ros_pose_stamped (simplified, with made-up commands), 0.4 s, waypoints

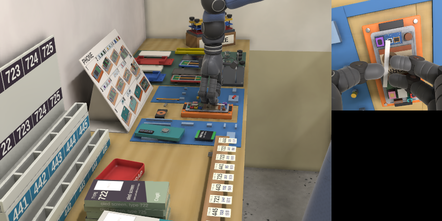R 767 -347 36, 0 0 -100, -35 94 0, 6, tips 0 -15 158, 15 14 160, -15 14 160. Camera -144 774 657, 65 -64 -41, -71 -70 -4
pose: {position: {x: 0.7666, y: -0.3470, z: 0.0355}, orientation: {x: -0.178, y: 0.984, z: -0.002, w: 0.000}}
gripper: {position: 0.0064}
thumb: {thumb_x: 0.0000, thumb_y: -0.0151, thumb_z: 0.1582}
index: {index_x: 0.0152, index_y: 0.0137, index_z: 0.1599}
middle: {middle_x: -0.0152, middle_y: 0.0138, middle_z: 0.1599}

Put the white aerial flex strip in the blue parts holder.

pose: {position: {x: 0.7674, y: -0.3465, z: 0.0269}, orientation: {x: -0.178, y: 0.984, z: -0.002, w: 0.000}}
gripper: {position: 0.0065}
thumb: {thumb_x: 0.0000, thumb_y: -0.0156, thumb_z: 0.1581}
index: {index_x: 0.0152, index_y: 0.0146, index_z: 0.1594}
middle: {middle_x: -0.0152, middle_y: 0.0147, middle_z: 0.1594}
